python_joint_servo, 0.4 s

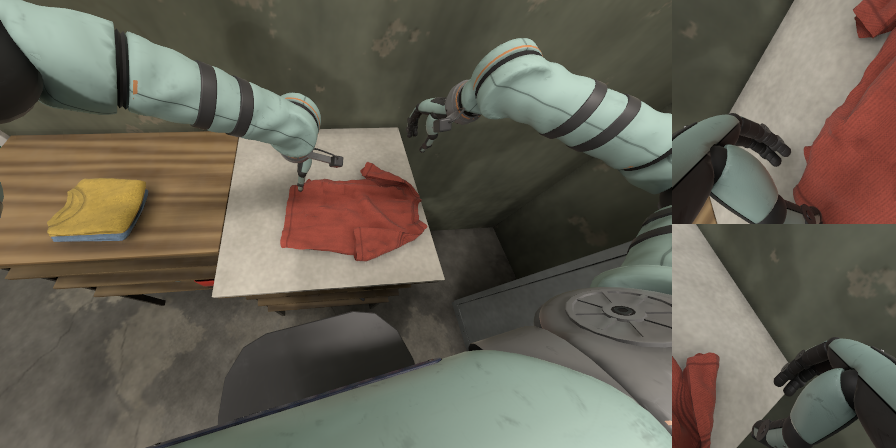R joints 45 83 -26 123 89 -84 70, 495 -305 142, 0 0 -100, 100 10 0, 36, tips 13 15 104, 18 63 105, 4 64 105. L joints 119 23 -112 89 100 -62 95, 513 -41 55, -17 18 -97, -95 24 21, 53, tips 13 -7 104, 18 -72 105, 3 -72 105. Torso joints 204. Base. Head -14 52. Camera 154 -20 485, 45 -15 -88, -24 -97 4
right.servo_j([0.784, 1.455, -0.459, 2.143, 1.553, -1.461, 1.227])
right.gripper.move(0.036)
right.move_thumb(0.013, 0.015, 0.104)
right.move_index(0.018, 0.063, 0.105)
right.move_middle(0.004, 0.064, 0.105)
left.servo_j([2.080, 0.400, -1.954, 1.551, 1.745, -1.087, 1.664])
left.gripper.move(0.053)
left.move_thumb(0.013, -0.007, 0.104)
left.move_index(0.018, -0.072, 0.105)
left.move_middle(0.003, -0.072, 0.105)
torso.move(0.204)
base.move(0.000, 0.000, 0.000)
head.move(-0.243, 0.908)

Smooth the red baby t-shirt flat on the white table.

right.move_index(0.017, 0.063, 0.105)
left.servo_j([2.049, 0.319, -1.960, 1.453, 1.800, -1.128, 1.661])
head.move(-0.243, 0.907)
